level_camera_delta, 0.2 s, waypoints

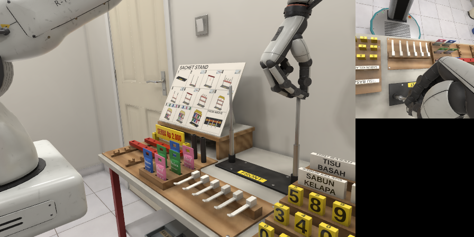R 320 107 677, 43 90 -1, -90 43 2, 0, tips 21 60 175, 32 68 175, 8 67 173, -14 61 80, -31 59 73. Base. Camera 376, -1 22 97, 100 7 0

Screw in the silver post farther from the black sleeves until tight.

R495498500500500501508t501488501i501512502m501517505r500497510l501497509 B500500500
